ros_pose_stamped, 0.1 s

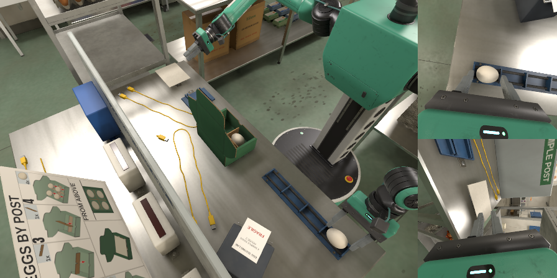R 598 -507 86, 90 7 -42, 42 3 91, 17. L 580 389 53, 43 3 -90, 9 -100 1, 63. Base. Camera 967 360 726, -28 -52 -81, -87 49 -2
right_pose: {position: {x: 0.5979, y: -0.5065, z: 0.0863}, orientation: {x: 0.574, y: 0.618, z: 0.396, w: 0.363}}
right_gripper: {position: 0.0175}
left_pose: {position: {x: 0.5803, y: 0.3893, z: 0.0526}, orientation: {x: -0.974, y: -0.043, z: -0.221, w: 0.007}}
left_gripper: {position: 0.0632}
base: {forward: 0.0000, left: 0.0000, turn_left: 0.000}

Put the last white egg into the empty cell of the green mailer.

right_pose: {position: {x: 0.5978, y: -0.5065, z: 0.0863}, orientation: {x: 0.574, y: 0.618, z: 0.396, w: 0.363}}
left_pose: {position: {x: 0.5804, y: 0.3894, z: 0.0456}, orientation: {x: -0.974, y: -0.043, z: -0.221, w: 0.007}}
base: {forward: 0.0001, left: 0.0002, turn_left: 0.000}
